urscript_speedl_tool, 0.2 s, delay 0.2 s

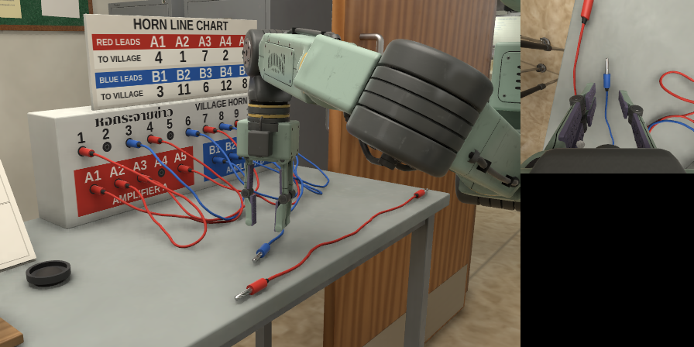R 9 264 772, -2 100 -5, -94 -1 33, 38. Base. Camera 324, 0 25 97, 100 1 0

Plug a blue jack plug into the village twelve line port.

speedl(in_tool([0.001, -0.001, 0.002, 0.02, -0.01, 0.00]), a=5)
rq_move(174)
set_base([0.000, 0.000, 0.00])
